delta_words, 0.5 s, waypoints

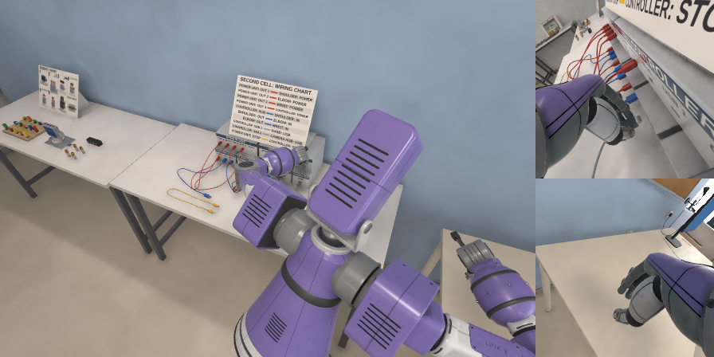R 637 921 488, 1 100 9, 100 -2 9, 25, tips 15 27 124, 24 67 125, 7 66 125, -10 41 66. L 31 1042 1104, 5 99 11, 90 0 -43, 12, tips 15 -33 124, 23 -59 126, 6 -60 125, -10 -43 56. Base. Camera 1113, -2 69 72, 100 3 0

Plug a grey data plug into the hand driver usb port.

R near 1 open 1t500500500i500499500m500500500r500500500 L right 4 down 27 away 8 tipaway 1 tipright 1 close 12t502481493i498512496m499509496r500500500 B500500500
